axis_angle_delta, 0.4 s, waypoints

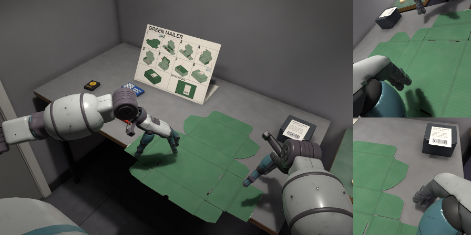R 735 -234 87, -27 44 -86, 94 -8 -34, 119, tips 21 -14 152, 30 130 154, 6 130 154. L 629 122 74, -7 7 -100, -78 62 10, 119, tips 21 14 152, 30 -130 154, 6 -130 155. Base. Camera 51 -365 900, 62 43 -66, 58 -82 2

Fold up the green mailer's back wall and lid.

right position: 2.8 -1.1 1.1; rotation: 0.89 0.25 -0.38 24.8; thumb: 0.0 0.0 0.0; index: 0.0 0.0 0.0; middle: 0.0 0.0 0.0
left position: -5.3 -6.9 -0.8; rotation: -0.14 -0.07 -0.99 30.4; thumb: 0.0 0.0 0.0; index: 0.0 0.0 0.0; middle: 0.0 0.0 0.0
base: 0.0 0.0 0.0
